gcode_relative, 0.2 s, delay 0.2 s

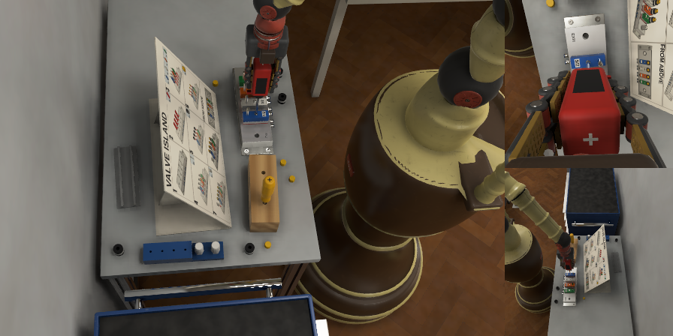R 440 -163 220, 1 -1 -100, 100 -6 1, 41. Base. Camera 616 617 1280, -11 -45 -89, -99 10 7

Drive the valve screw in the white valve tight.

G91 G1 X-4.9 Y-18.1 Z16.5 A0.0 B0.0 C0.0 S31.7
